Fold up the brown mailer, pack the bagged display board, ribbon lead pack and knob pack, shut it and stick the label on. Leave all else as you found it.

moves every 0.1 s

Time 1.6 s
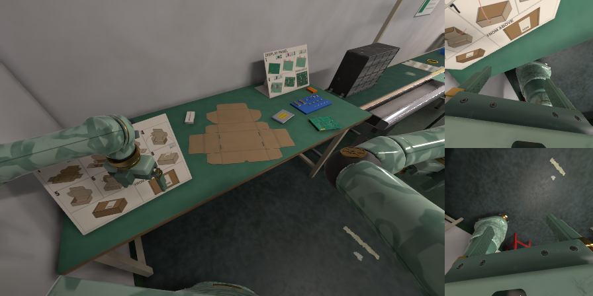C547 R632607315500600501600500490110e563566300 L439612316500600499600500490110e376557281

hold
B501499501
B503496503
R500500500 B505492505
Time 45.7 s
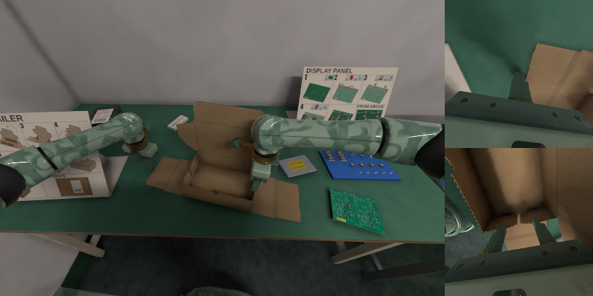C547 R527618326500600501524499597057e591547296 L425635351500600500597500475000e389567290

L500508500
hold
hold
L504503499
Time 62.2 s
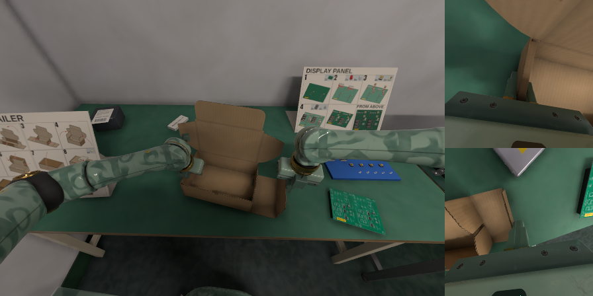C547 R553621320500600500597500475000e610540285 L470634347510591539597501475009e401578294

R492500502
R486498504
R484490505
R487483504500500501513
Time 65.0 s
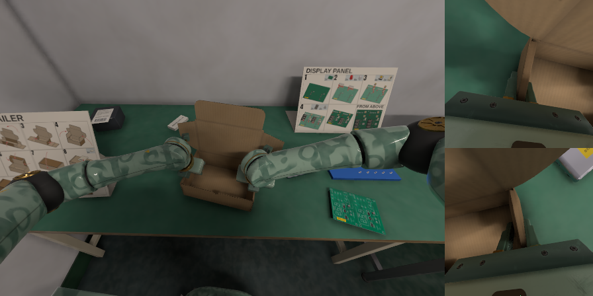C547 R528631333510592539597500475013e584547299 L470634348509591539597501475009e401578294

R507504502 L501509501500500499500
R502502503
hold
hold
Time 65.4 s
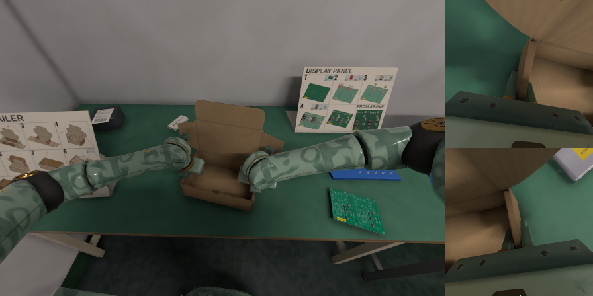C547 R528631333510591540597500475009e585547299 L470634347510591539597501475009e401578294

hold
hold
hold
R502506503
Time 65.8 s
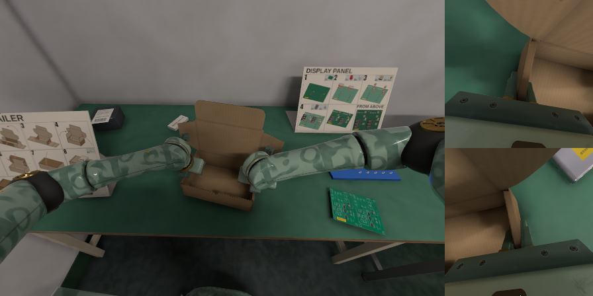C547 R528631333511591540597499475009e585547299 L470634347510591539597500475009e401578294

R502511503
R502515502
R502518502
R502520502
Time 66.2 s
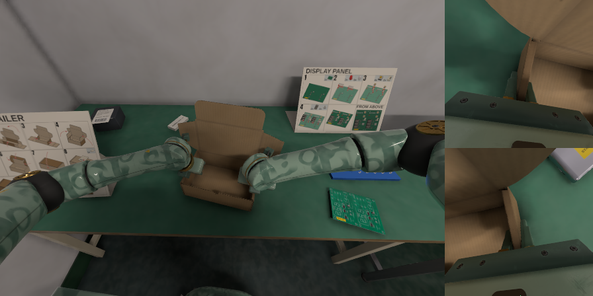C547 R529633334511591541597499475009e585549299 L470634348510591539597501475009e401578295

R502522501
R502521502
hold
R502519502
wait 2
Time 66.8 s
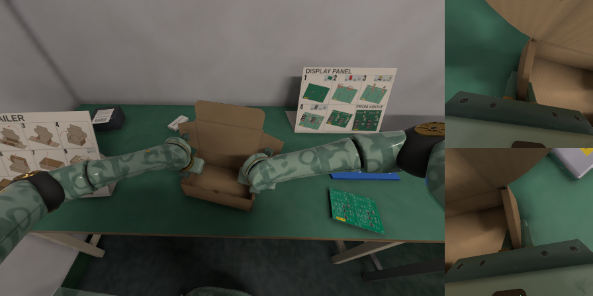C547 R528633333510591539597500475009e585549299 L470634348510591539597501475009e401578295

R502514502501499500506 L502506501500500499506
R501509502501499500521 L502504501500500499521
R501504502 L501501501
R501497501501500500500 L500496500
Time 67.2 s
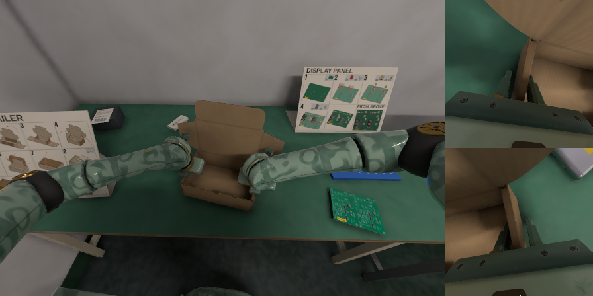C547 R528633332509592538597500476030e585549298 L471633347510592538597500475030e401578294

R500483496498500501500 L499484496497500501500
R498468490494500502500 L496471490493500502500
R499461487491501502500 L494464486491500503500
R502462487490502503510 L493464485490500503503
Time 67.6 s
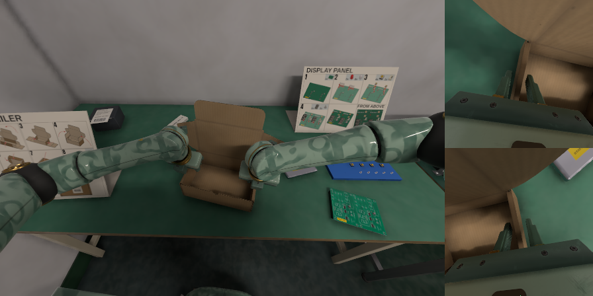C547 R528622329508595531597500475030e588541297 L469623343509595531597500475030e399572296

R510465488491504503500 L488466483490500503500
R520469489492508503516 L483469480490500503504
R532473492493512503500 L476472477490500503500
R542476494495515503519 L470475474490500503507
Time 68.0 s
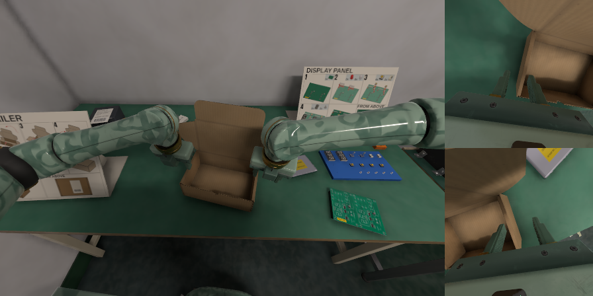C547 R536609325506598520593501464056e597531293 L463610335505598518597500475037e394562297

R549479495496517503500 L464477471490500503500
R553481495496519503518 L460478470490500503506
R552483497496519503500 L458479469490500503500
R550485500496519503511 L461481470491500503500
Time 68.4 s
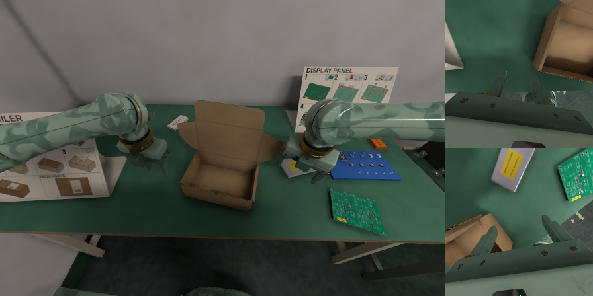C547 R557601323505599513581503441093e613527280 L447601323502600505597500475050e381552289

R543490507496520502500 L475488481494500502500
R536496515497520502505 L490496493
R526505525497519503500 L498500499
R517511532497519503500
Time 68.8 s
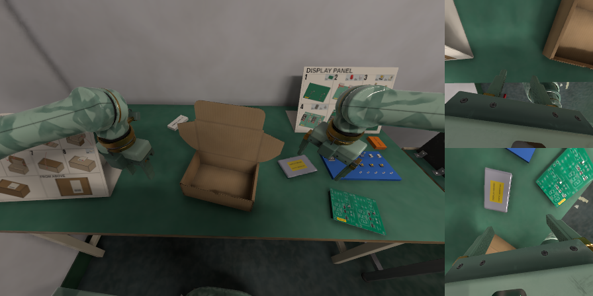C547 R572599330504600507561503421109e618527275 L441598318500600500597500475050e377549285

R508517540497519502500
R502521546497519502500
R499524549498519503500
R498523547499518502500
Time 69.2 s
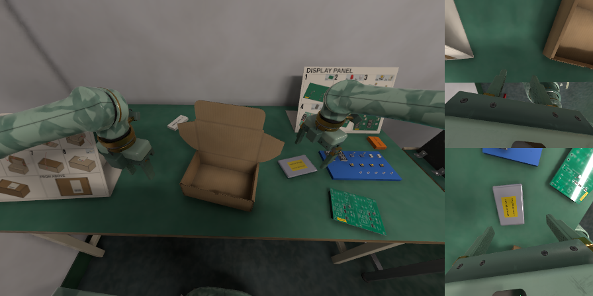C547 R574607348501600501536500407109e607533286 L441598318500600500597500475050e377549285

R499515530500511501500
R499505511
hold
R499499500501500500500
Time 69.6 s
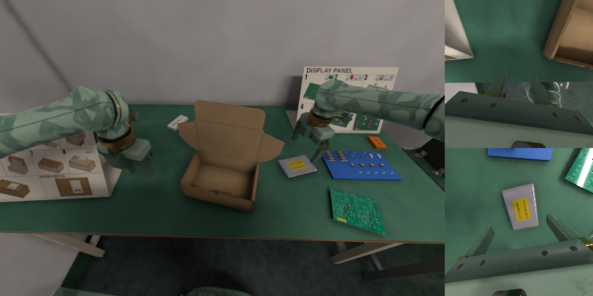C547 R574611356500600500527500404109e600536291 L441598318500600500597500475050e377549285

hold
hold
R500500499
hold
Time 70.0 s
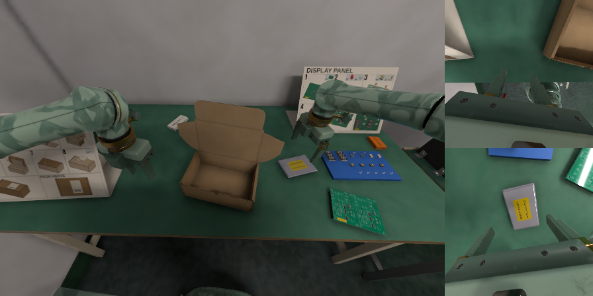C547 R574611356500600500527500404109e600536291 L441598318500600500597500475050e377549285

L500499499
L499499499
hold
L500500499
hold
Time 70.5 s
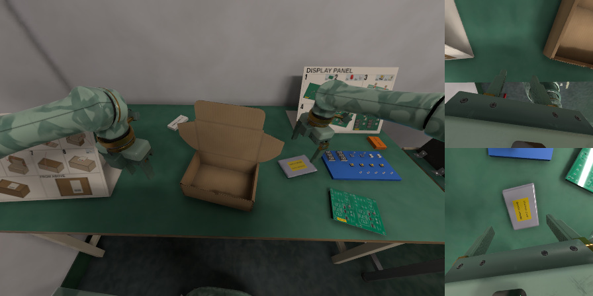C547 R574611356500600500527500404109e600536291 L440598318500600500597500475050e377549284

hold
R501515498
R503530496e498513501
R504537495
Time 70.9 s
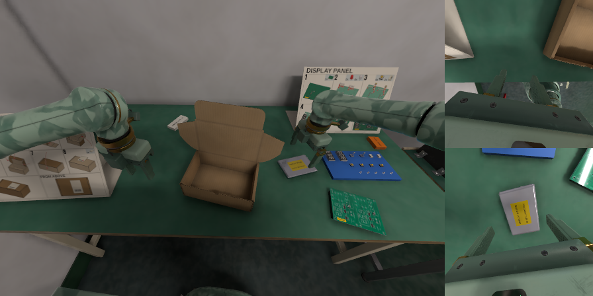C547 R574618355501600500527500404109e600540292 L441598318500600500597500475050e377549284

R503534495
R503530496
R502525497
R501521498
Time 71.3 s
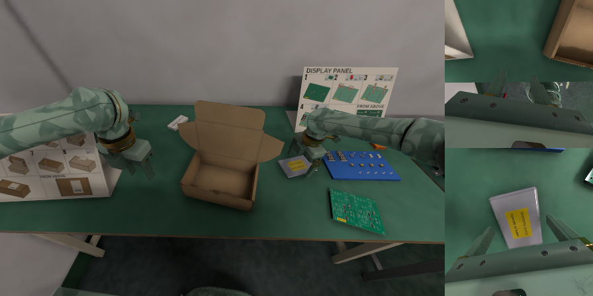C547 R576632354500600500527500404109e599547292 L441598318500600500597500475050e377549284

R500517499
R500509500
hold
hold
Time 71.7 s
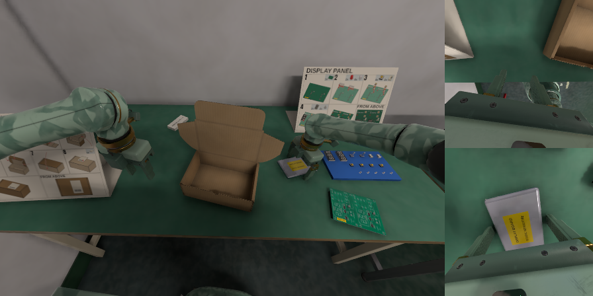C547 R576636354500600500527500404109e598550292 L441598318500600500597500475050e377549284

R500499499500500500475
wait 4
R499500500500500500494
hold
hold
hold
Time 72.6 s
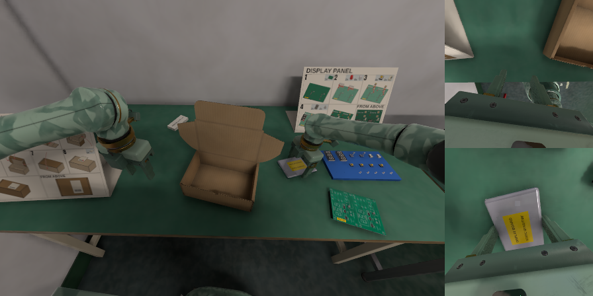C547 R576636354500600500527500404089e598550292 L441598318500600500597500475050e377549285

R500483500
R500466499
R500454499
R500451496500499500500e511469495
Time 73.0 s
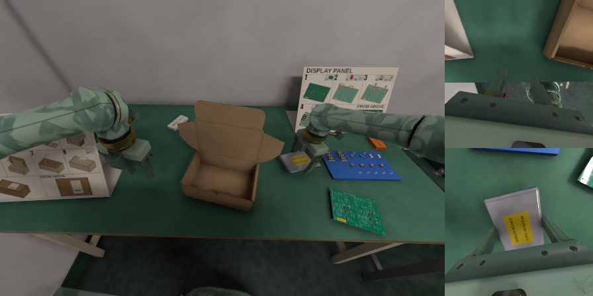C547 R576627354500600501527500404089e601543291 L441598318500600500597500475050e377549284

R498456484499492500500
R495465470499485500500
R494475456499479500500
R493482448499474501500
